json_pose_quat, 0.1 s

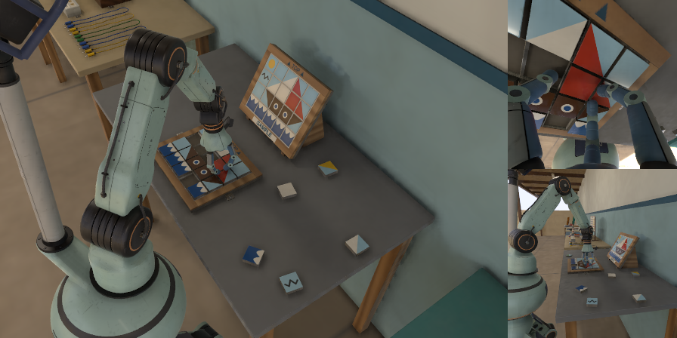R 397 71 40, -7 -16 -99, -33 -93 17, 49, tips 0 -63 146, 14 8 146, -15 9 147. Base. Camera -298 -577 1074, 54 40 -74, 60 -80 1
{"arm": {"position": [0.397, 0.071, 0.040], "rotation": [0.083, 0.981, -0.172, -0.019], "gripper": 0.049, "thumb": [0.000, -0.063, 0.146], "index": [0.014, 0.008, 0.146], "middle": [-0.015, 0.009, 0.147]}, "base": [0.000, 0.000, 0.000]}

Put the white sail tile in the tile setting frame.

{"arm": {"position": [0.397, 0.070, 0.053], "gripper": 0.050, "thumb": [0.000, -0.064, 0.147], "index": [0.015, 0.008, 0.146], "middle": [-0.016, 0.009, 0.147]}}
